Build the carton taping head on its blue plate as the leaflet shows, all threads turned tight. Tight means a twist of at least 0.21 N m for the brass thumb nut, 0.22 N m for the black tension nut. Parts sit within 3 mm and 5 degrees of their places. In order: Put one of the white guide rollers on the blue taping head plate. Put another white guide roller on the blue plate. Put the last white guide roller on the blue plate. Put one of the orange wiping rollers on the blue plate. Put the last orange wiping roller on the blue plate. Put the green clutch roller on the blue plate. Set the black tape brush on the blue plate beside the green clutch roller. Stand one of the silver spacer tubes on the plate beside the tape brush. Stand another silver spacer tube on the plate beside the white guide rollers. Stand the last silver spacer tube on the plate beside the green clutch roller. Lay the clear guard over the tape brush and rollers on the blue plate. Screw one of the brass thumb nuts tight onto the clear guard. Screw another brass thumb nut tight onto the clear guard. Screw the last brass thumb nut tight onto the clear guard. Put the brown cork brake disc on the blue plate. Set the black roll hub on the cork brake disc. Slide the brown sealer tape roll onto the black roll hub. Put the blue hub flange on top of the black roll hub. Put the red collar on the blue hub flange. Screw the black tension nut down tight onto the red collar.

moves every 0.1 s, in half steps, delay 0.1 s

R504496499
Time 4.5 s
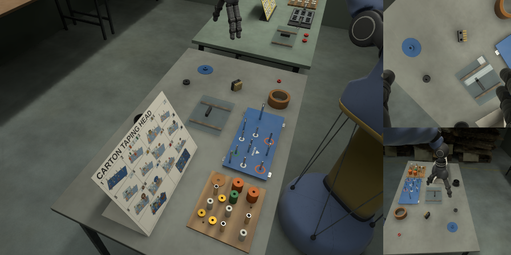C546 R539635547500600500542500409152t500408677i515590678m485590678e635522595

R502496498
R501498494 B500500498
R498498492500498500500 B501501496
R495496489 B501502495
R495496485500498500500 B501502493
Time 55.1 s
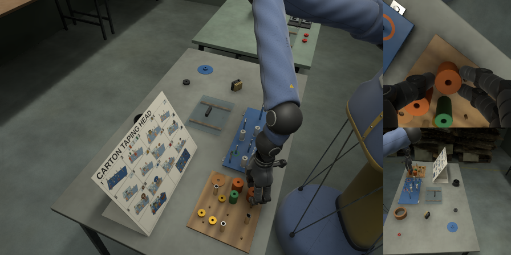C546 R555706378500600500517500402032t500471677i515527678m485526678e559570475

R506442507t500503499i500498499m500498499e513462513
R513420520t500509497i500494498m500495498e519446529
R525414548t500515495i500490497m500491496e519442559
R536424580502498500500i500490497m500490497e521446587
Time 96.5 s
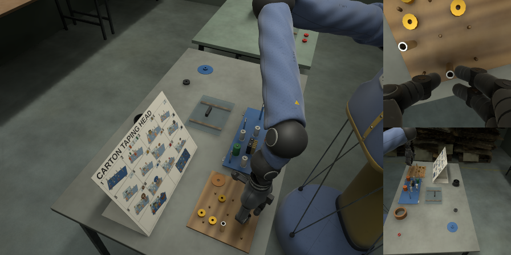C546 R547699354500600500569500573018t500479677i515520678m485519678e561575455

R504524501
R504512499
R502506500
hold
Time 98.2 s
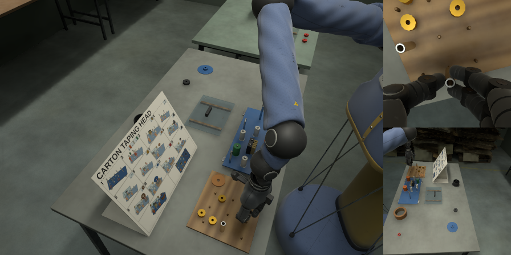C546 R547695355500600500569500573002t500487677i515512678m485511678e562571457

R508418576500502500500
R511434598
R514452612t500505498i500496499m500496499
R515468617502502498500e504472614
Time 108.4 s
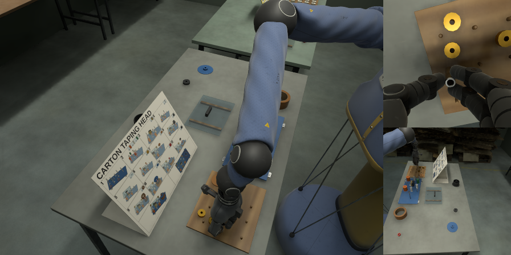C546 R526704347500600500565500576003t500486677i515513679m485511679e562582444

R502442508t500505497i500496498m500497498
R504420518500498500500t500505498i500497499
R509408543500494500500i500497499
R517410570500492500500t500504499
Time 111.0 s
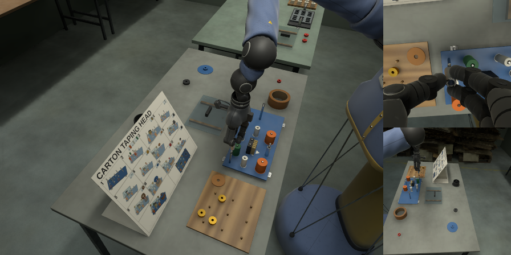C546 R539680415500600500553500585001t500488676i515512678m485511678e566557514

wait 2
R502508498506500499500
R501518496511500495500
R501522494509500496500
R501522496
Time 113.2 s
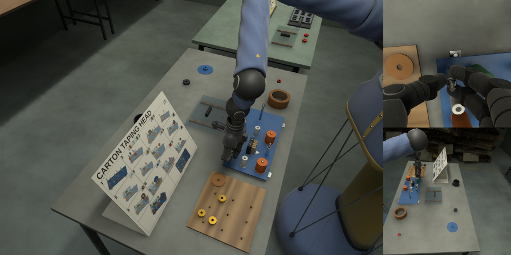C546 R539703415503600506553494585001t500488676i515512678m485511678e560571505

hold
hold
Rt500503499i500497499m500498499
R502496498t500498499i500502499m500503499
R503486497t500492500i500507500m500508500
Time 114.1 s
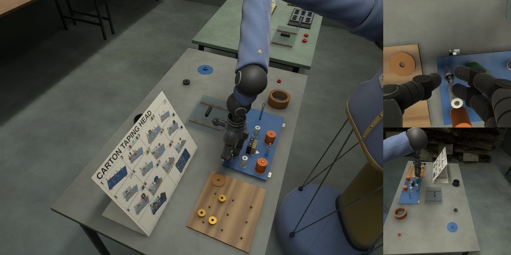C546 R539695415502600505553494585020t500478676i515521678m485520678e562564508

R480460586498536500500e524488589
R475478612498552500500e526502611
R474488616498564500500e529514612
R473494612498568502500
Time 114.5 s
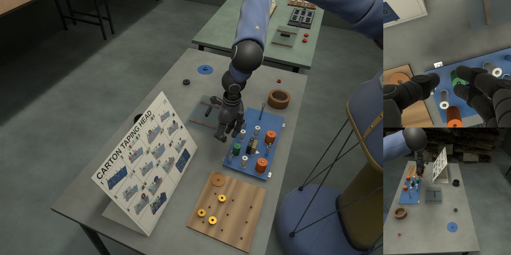C546 R534687435503600503576495565021t500478676i515521678m485521678e568563530

R473494612500570502500
R475498612500570502500
R475502612500568502500e539524594
R475508612501568504500e543498577
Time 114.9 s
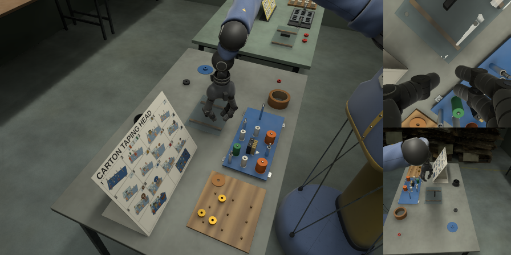C546 R529687457503600501597497523021t500478676i515521678m485521678e574568548

R475514610501568504500e543492564
R478524597503560503500e533514558
R483534582502546502500e521534549
R488538556502528502500e512534534
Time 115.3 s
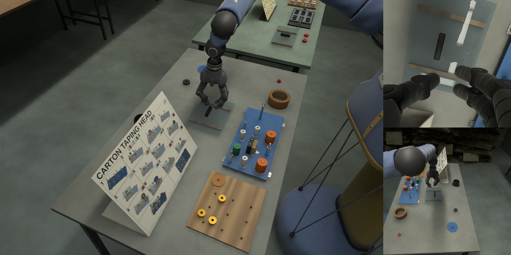C546 R522692483501600499595499470021t500478676i515521678m485521678e584570566

R494534530500512502500e504526520
R500524510e497520507
R502512500
R503504497502500500500
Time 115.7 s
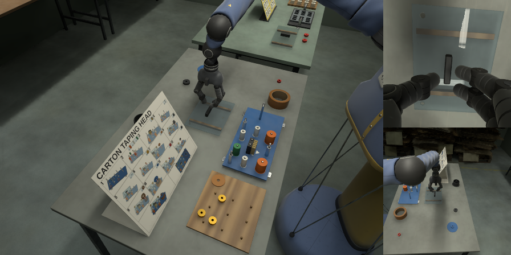C546 R521699490500600499592500461021t500478676i515521678m485521678e584574569

R502500498
hold
hold
R503504497
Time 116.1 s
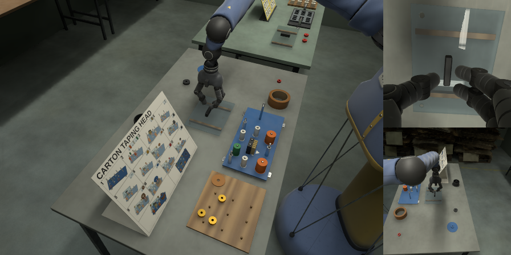C546 R521700490500600500592500461021t500478676i515521678m485521678e584574568

R503514495
R503528495
R501534496500502502500
R502534498
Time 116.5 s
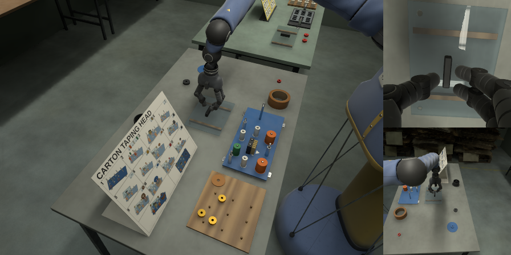C546 R521704489500600500592500461021t500478676i515521678m485521678e582578568

R504528499
R502518500
R502510498
hold
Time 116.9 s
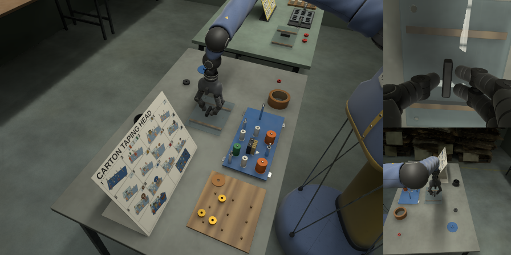C546 R521710489500600500592500460021t500478676i515521678m485521678e581581568

hold
hold
hold
Rt500504500i500496500m500496500
R502498498500498500500i500495500
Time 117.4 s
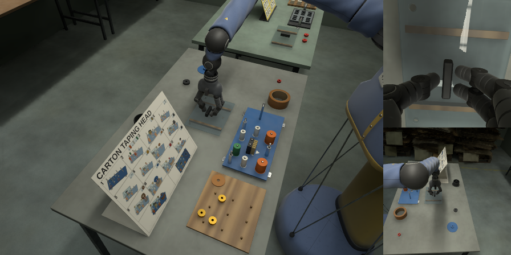C546 R521711489500600500592500460020t500478676i515520678m485520678e581581568

Rt500504500i500495500m500495500
R504498499500500500500t500504500i500495500m500495500
Rt500504500i500498500m500495500
R502496498t500501500m500499500
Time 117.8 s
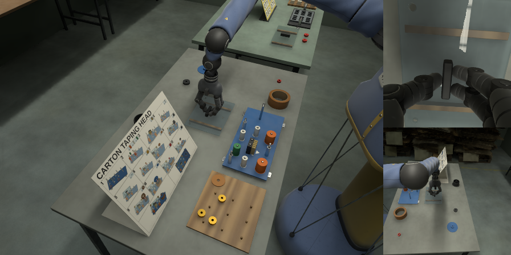C546 R521711489500600500592500461011t500482677i515516679m485515679e582581568

Rt500508496i500493497m500495497
R502496498t500516492i500487494m500488494
R502484498t500521490i500483493m500484493
R502466498e506482501
R505440495e510466498
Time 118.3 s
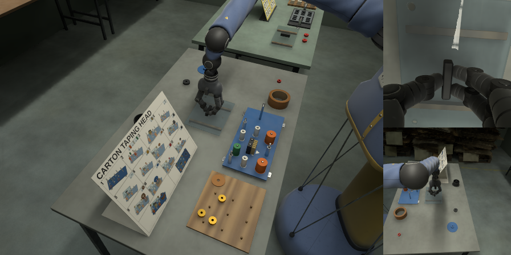C546 R521708489500600500592500461008t500484675i515515678m485515677e582579568

R509418486500500498500i500483493e515458501
R523402466m500484493e510456492
R541402444499500496500e506452482
R557424422499500494500e496460472
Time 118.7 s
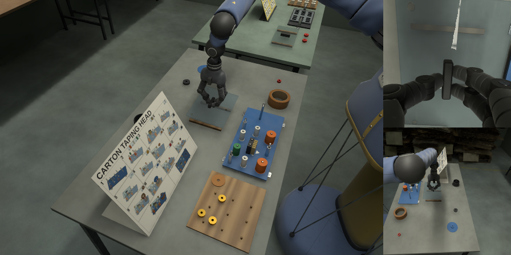C546 R526689483501600499592499461008t500484675i515515678m485515677e585568566

R566448408e486472464
R570470399499500494500e476486458
R574484398e471496453
R575494395499502494500e467502450
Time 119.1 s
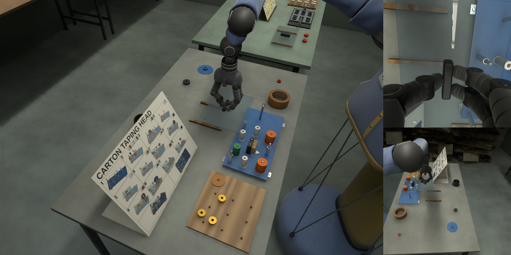C546 R541682462503600499592496460008t500484675i515515678m485515677e581563557

R576498397497502495500e466506446
R571500403497500495500e468506446
R565502412e470508445
R552506429497500497500e474512457
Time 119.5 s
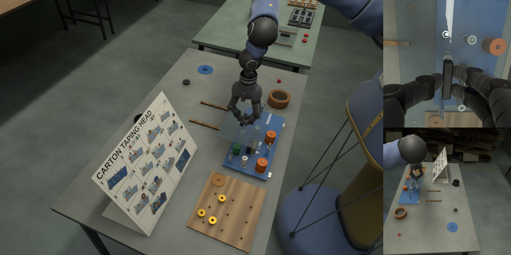C546 R556682441506600498591494460008t500484675i515515678m485515677e574563544

R536508451
R522506471
R511504485
R505502493
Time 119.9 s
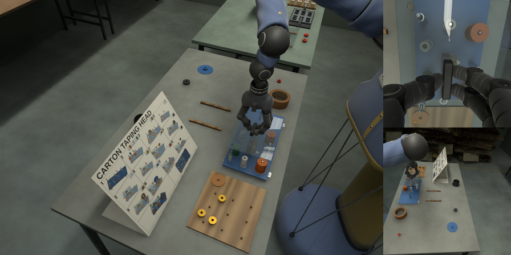C546 R561684434507600497591492460008t500484675i515515678m485515677e571565538

hold
hold
hold
R502506498
R503516495
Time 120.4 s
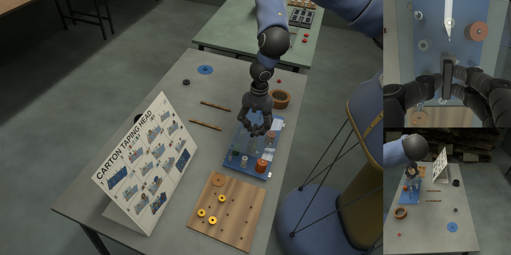C546 R561685434507600496591492460008t500484675i515515678m485515677e570566538

R503522495502500502500
R503522495
R503520495
R503518497
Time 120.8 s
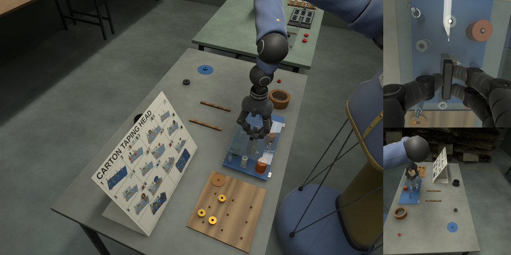C546 R561690433506600497591493460008t500484675i515515678m485515677e568568537

R502520498
R502522498e495514497
R502518498
R502508498
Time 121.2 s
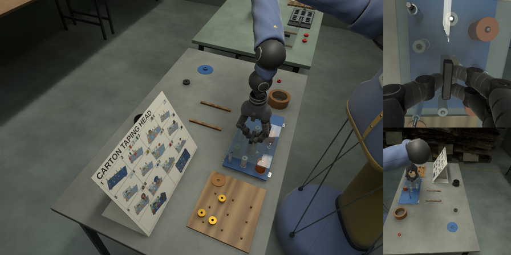C546 R561696433506600498591493460008t500484675i515515678m485515677e567572535

R502502500
hold
hold
hold
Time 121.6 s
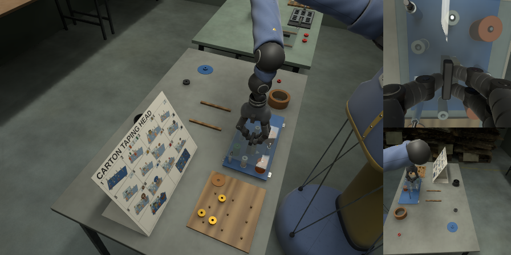C546 R561697433506600497591493460008t500484675i515515678m485515677e567572536

R502500498500498500500t500514494i500487495m500488495
R502498498t500505498i500495498m500496498
R502486498t500499500i500501500m500501500
R501472494t500498500i500502500m500502500
R490456474500496502500t500497500i500503500m500503500
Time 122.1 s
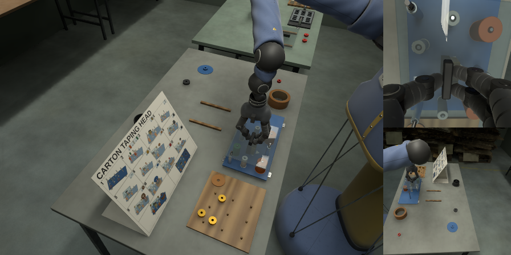C546 R561695433506600497592493461011t500483676i515517678m485516678e567571536

R474450446500490502500
R457464415502472502500i500503500e481470414
R444480394500456502500t500498501m500502500e475478387
R440490386500448502500e477484378
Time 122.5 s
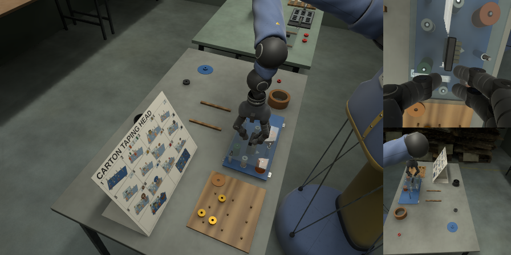C546 R554687420506600499597494475016t500480676i515519678m485519678e564564518

R441496388499444504500e483488377
R441496388499442506500t500499500e489488375
R441496388499442504500e493492377
R440500386497442505500e499496375
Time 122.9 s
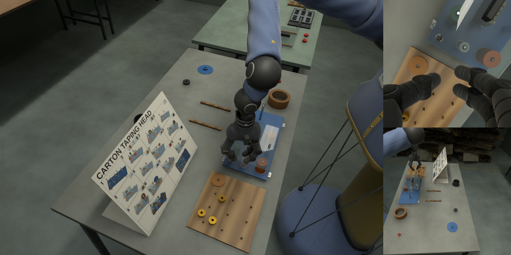C546 R541686395504600501598495517019t500479676i515520678m485520678e562561490

R440508386497442507500
R441516388497442507500
R442524392497444505500
R448538401497450505500
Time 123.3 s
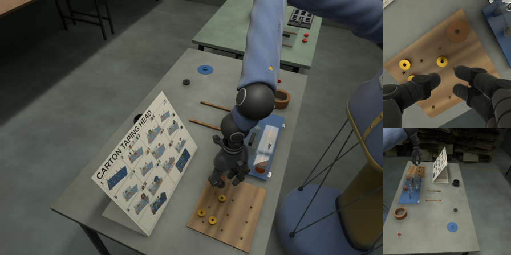C546 R527688370502600502582497558019t500479676i515520678m485520678e564563461

R457550417497458505500
R472552445497474503500
R484546473497488503500
R494534491
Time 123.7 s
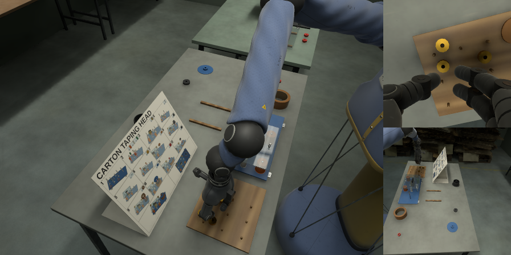C546 R519699354502600501564498577019t500478676i515520678m485520678e565572445

R500520500
hold
R502500502
hold
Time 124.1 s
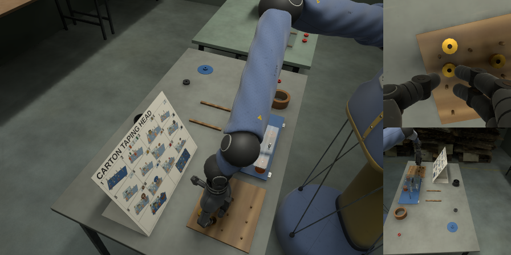C546 R518703354501600500563500577019t500478676i515520678m485520678e564573445

hold
hold
R502498502
R503498503
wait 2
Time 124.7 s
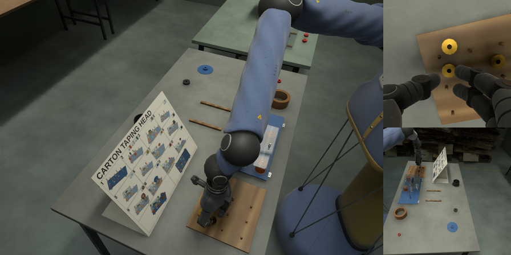C546 R518703354500600500564500577019t500478676i515520678m485520678e564573446

hold
R500510502t500494500i500506500m500506500e494520499
R500524502e486542503
R500534502e486548501
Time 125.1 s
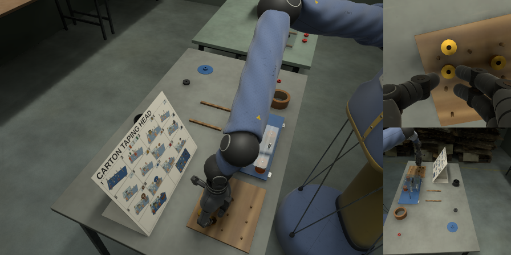C546 R518706354500600500563500577027t500474676i515524678m485524678e563577446

R500538502e493534495
R502528500e496524493
R504516499
R502506502
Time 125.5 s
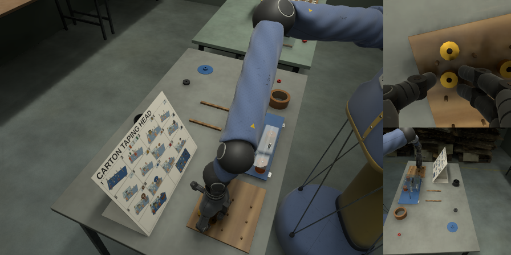C546 R518713354501600500564500577031t500473676i515526678m485526678e562582446

hold
R502498500
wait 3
Rt500505500i500495500m500496500
hold
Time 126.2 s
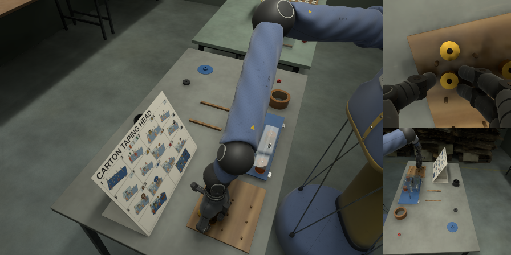C546 R518713354500600500564500577031t500473676i515526678m485526678e562582446

Ri500495500m500496500
Rt500505500i500495500m500496500
Ri500495500m500496500
Rt500499500i500499500m500496500
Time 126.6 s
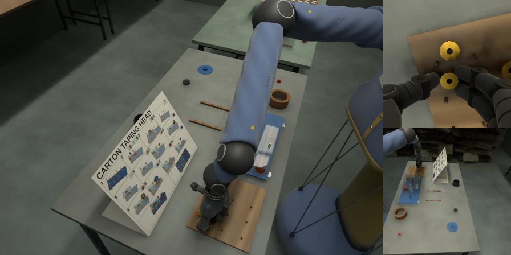C546 R518713354500600500564500577020t500478677i515520678m485521678e562582446

Rt500502499i500497499m500499500
Rt500508497i500494497m500496498
Rt500514495i500491496m500493497
Rt500510497i500493498m500494498
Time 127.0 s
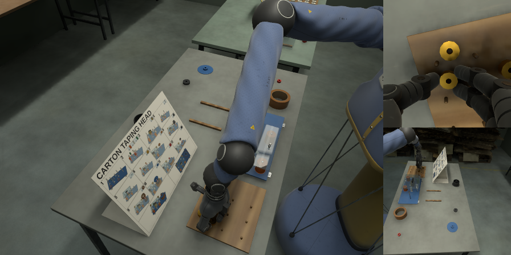C546 R518713354500600500564500577018t500479676i515519678m485520678e562582446

Rt500509497i500493498
Ri500492498m500494498
hold
hold
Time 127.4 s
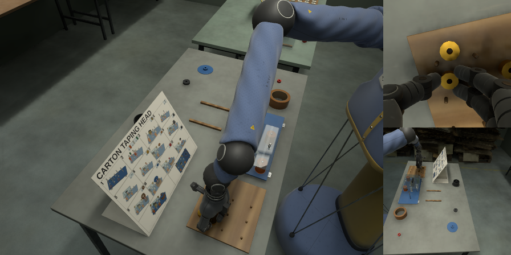C546 R518713354500600500564500577017t500480676i515519678m485520678e562582446

R502484502
R503466503
R504440509500496500500t500509497m500493498
R511422520500490500500i500491497
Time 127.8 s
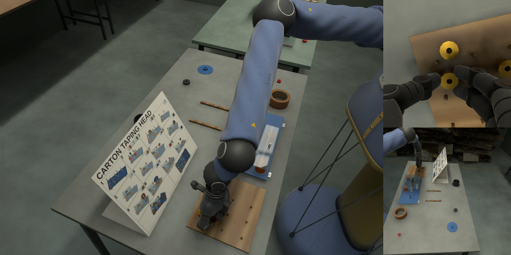C546 R518710355500600500564500577017t500480676i515519678m485520678e562580447

R521412549500474500500t500510496m500492497
R532420581500460500500t500512495i500490496m500491497
R539436602500450500500i500489496
R545454611500444498500
